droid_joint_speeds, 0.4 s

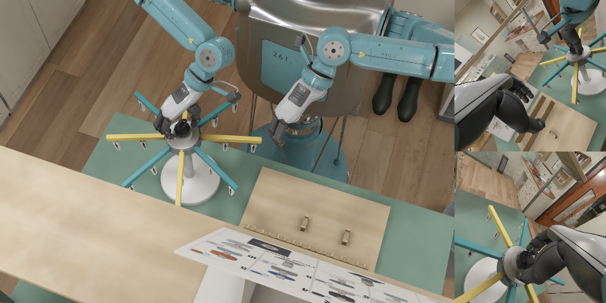R joints 143 29 -120 116 91 -88 118, 470 -176 258, 0 0 -100, 75 -66 0, 46, tips 15 16 124, 21 77 125, 4 77 125. L joints 140 35 -97 118 95 -73 66, 425 70 332, 0 0 -100, -94 34 0, 50, tips 15 -14 124, 21 -80 125, 4 -79 125. Torso joints 298. Base. Camera 1098 232 1400, -46 -21 -86, -38 92 -2

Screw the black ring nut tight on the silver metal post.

[-0.08, 0.72, 0.11, 0.27, -0.29, 0.86, -1.86, 0.52, 0.000, 0.000, 0.000, 0.000, 0.000, 0.000, 0.000, 0.000, 0.000, 0.00, 0.00, 0.00, 0.00, 0.00, 0.00, 0.00, 0.48, 0.000, 0.000, 0.000, 0.000, 0.000, 0.000, 0.000, 0.000, 0.000, 0.000, 0.000, 0.000, 0.000]
